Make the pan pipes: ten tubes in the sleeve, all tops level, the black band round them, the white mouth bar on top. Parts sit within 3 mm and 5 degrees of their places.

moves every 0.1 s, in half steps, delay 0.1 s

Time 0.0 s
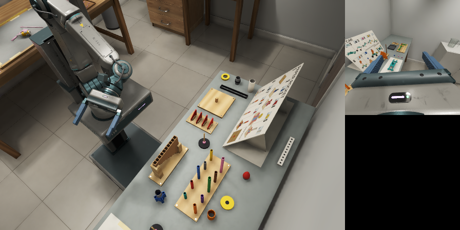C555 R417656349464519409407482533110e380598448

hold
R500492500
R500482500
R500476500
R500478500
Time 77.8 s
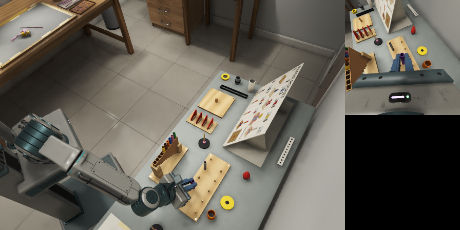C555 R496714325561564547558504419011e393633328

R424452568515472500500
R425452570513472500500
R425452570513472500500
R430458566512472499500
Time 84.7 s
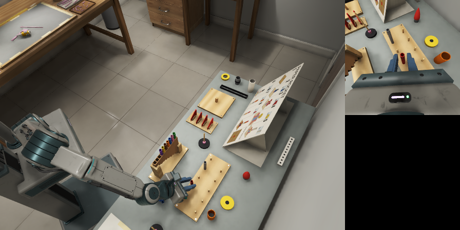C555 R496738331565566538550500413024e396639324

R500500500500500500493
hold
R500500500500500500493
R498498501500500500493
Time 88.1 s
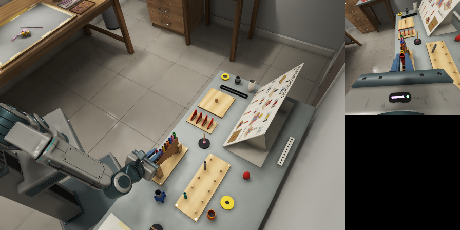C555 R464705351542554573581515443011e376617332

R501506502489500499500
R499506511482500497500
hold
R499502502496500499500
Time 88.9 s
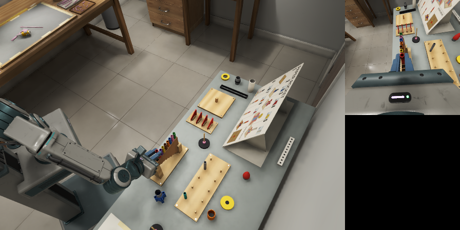C555 R464706352543559568581509442011e376615334

hold
hold
R501500502498500501500
R500506506491500498500
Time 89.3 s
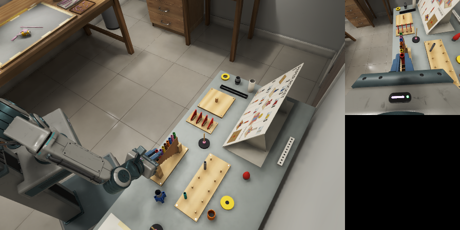C555 R464706352543559568581509442011e376615334

R498516509482500497500
R496530509482500497500
R498540507487500500500
R499540502494500500500
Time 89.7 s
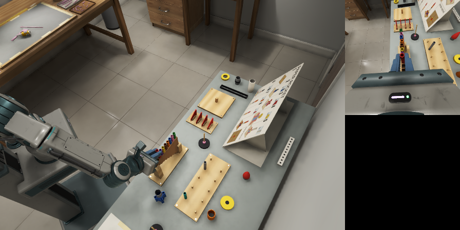C555 R464711354544565562581501442011e376614337

R501530502
R500514500
R500504500
hold
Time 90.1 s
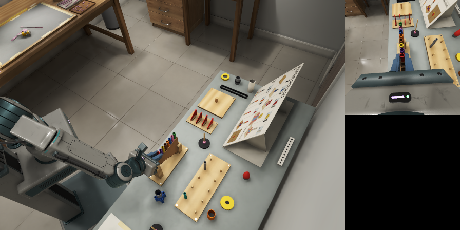C555 R464716354544566561581500441011e378616336

hold
hold
hold
hold
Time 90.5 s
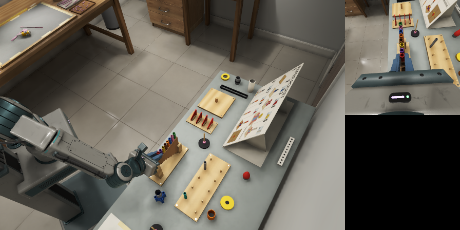C555 R464716354544566561581500442011e378616336

hold
hold
hold
hold
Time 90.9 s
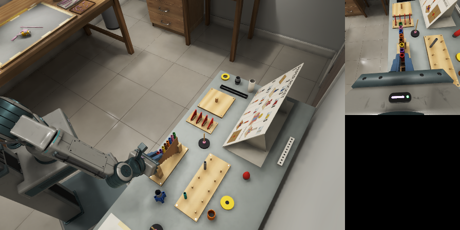C555 R464716354544566561581500442011e378616336

hold
hold
hold
hold
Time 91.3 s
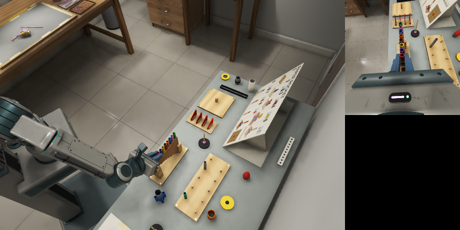C555 R464716354544566561581500442011e378616336

R500500500500500500513
hold
hold
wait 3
R494490495
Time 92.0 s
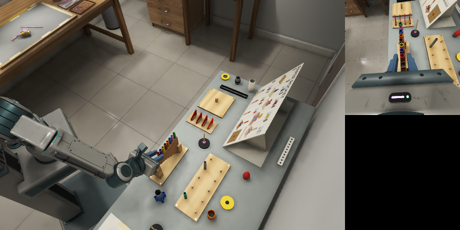C555 R464716354544566561581500442024e378616336

R486468481
R482444468
R487424462500502500500
R511424472500508500500
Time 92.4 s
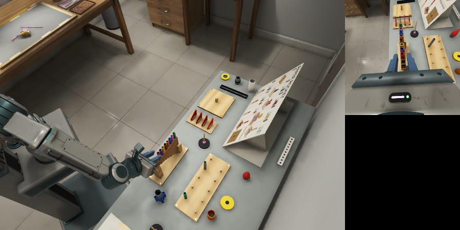C555 R462710350544566561581500441024e374613337

R552438487500514500500
R584474501500518500500
R593524504500520500500e546530487
R587562504500520500500
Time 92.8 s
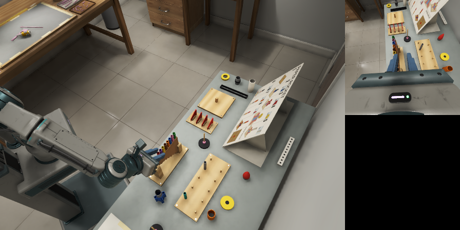C555 R471698347549566556576500435024e374611341

R578580502502520499500
R574586503501518498500
R572588504499518498500
R571588502500518500500
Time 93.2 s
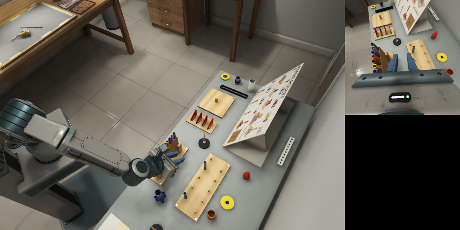C555 R488712347556566550566500425024e386621336

R570588503500518500500
R561578503499516498500
R546558501498512499500
R528536502
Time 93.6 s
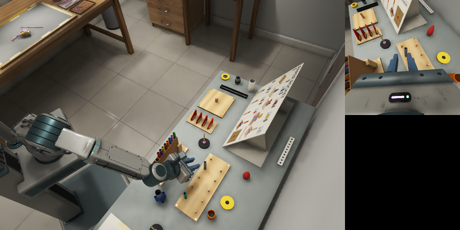C555 R502730348562566543557501418024e399635333

R511516501500504500500
hold
hold
R500500500
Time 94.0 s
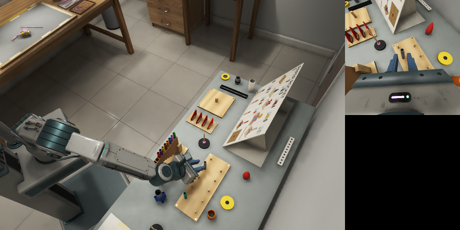C555 R506734348563566541554500416024e402639333

R505506503
R515516510
R523524516
R525528516
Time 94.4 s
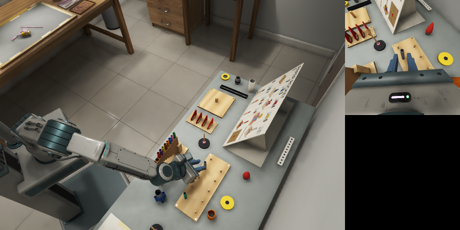C555 R507736349563566540554500416024e403641334

R518520511
R509510508
hold
hold
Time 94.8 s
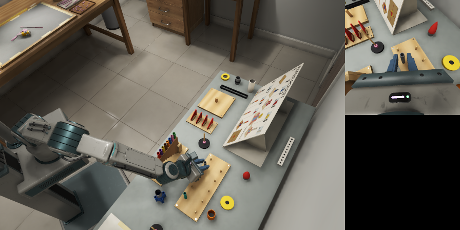C555 R511740352563566541554500416024e407645335

R499500498500500500493
hold
hold
R500500500500500500493
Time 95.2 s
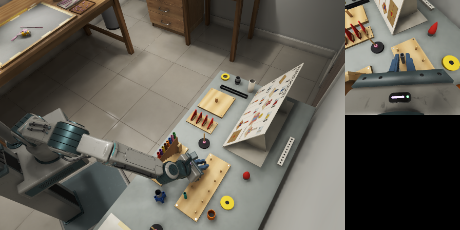C555 R511740352563566541554500416017e407645335

hold
R500500500500500500496
hold
R500500500500500500496
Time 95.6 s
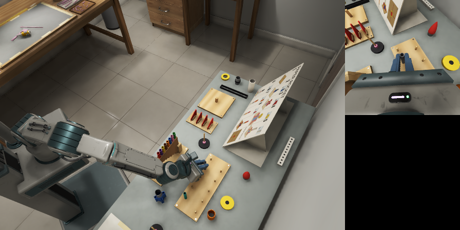C555 R511740352563566541554500416011e407645335

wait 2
R500474500
R498444501
R489420499500496500500
R476414497502494499500
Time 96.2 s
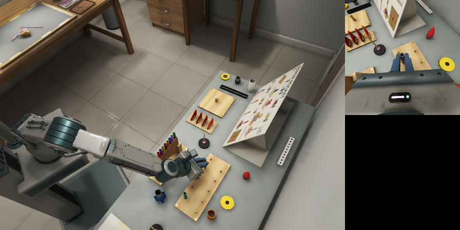C555 R511732352563566541554500416011e405641336

R449424490506488500500
R423440485511482501500
R409450481513478500500e440462465
R407452481513476500500e440466467
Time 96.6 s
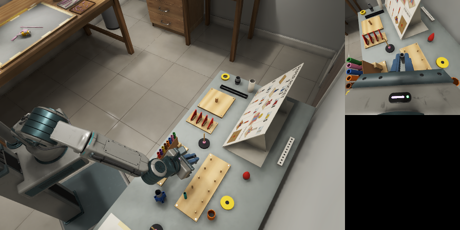C555 R499717349559563550562504421011e396630337

R405454482515476500500e445468475
R405454482515476500500
R405454482513476500500
R408456483513478500500
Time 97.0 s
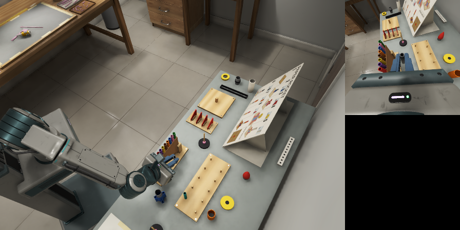C555 R479708345550558565574511433011e384623331

R424472495510482499500
R442492509506488500500
R462508519504492501500
R477514521
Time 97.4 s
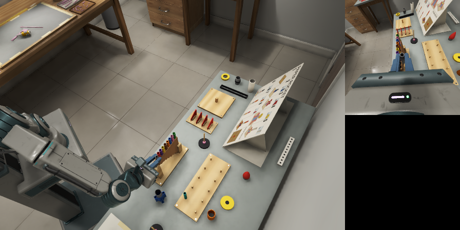C555 R464703345542554573580515442011e376618330

R490512515
hold
hold
hold
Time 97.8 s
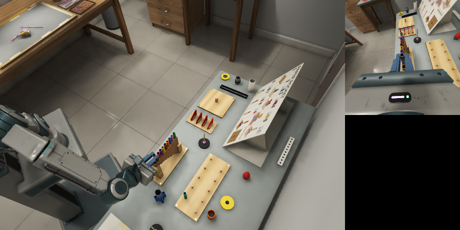C555 R462705347541553574581515444011e375617330

R501506502
R500512506
R501514504
R500510500
R501506496
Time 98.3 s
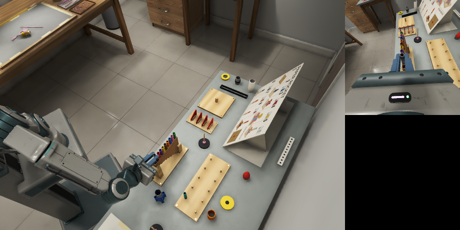C555 R462707348541553574581515444011e376618330

R501506496498500499500
R501506502489500497500
R500506508482500497500
hold
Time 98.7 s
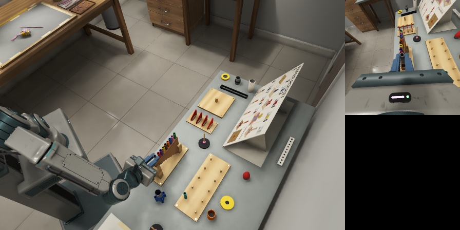C555 R462708348542555572581513443011e376618330

R499502502496500499500
hold
hold
hold
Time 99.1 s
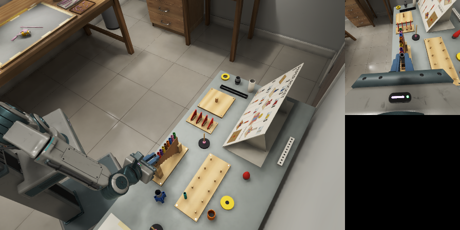C555 R462709349542559569581509443011e376616332

hold
hold
hold
hold
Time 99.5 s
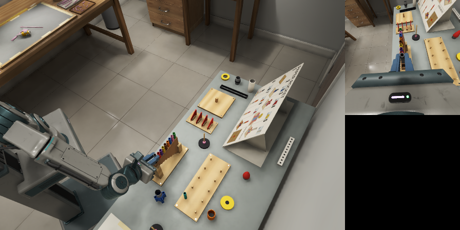C555 R462709349542559569581508443011e376616332

hold
R500510506487500498500
R499524511476500497500
R499534511480502497500
